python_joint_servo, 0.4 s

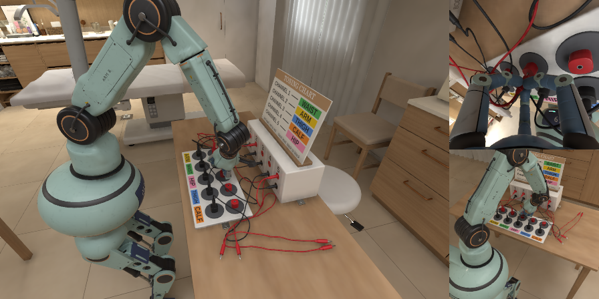R joints 23 31 117 44 48 90, 377 -43 55, -1 52 -86, -87 -43 -25, 5, tips 0 -11 133, 6 3 129, -12 9 132. Torso joints 272. Base. Camera 232 -704 612, 18 80 -57, 97 -24 -2
arm.servo_j([0.401, 0.536, 2.041, 0.767, 0.843, 1.571])
arm.gripper.move(0.005)
arm.move_thumb(0.000, -0.011, 0.133)
arm.move_index(0.006, 0.003, 0.129)
arm.move_middle(-0.012, 0.009, 0.132)
torso.move(0.272)
base.move(0.000, 0.000, 0.000)

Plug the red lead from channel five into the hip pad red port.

arm.servo_j([0.398, 0.540, 2.040, 0.769, 0.838, 1.571])
arm.gripper.move(0.000)
arm.move_thumb(0.000, -0.005, 0.130)
arm.move_index(0.005, 0.003, 0.129)
arm.move_middle(-0.006, 0.004, 0.129)
